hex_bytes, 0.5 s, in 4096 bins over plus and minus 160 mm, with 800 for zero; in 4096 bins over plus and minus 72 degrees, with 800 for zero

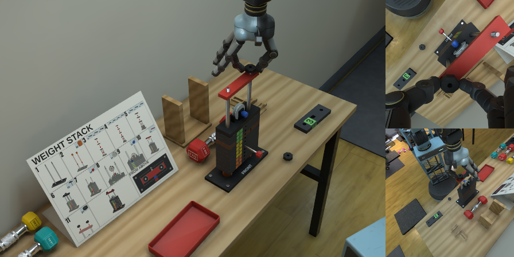R 136 807 1197, -4 100 0, -100 -4 2, 28, tips 0 -27 176, 30 103 173, 0 25 178, -30 99 175. Camera 1186, -3 66 75, 100 4 0

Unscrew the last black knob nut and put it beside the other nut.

8098007FE80180D69AE9C8007F281780080D7F980081C805800800800
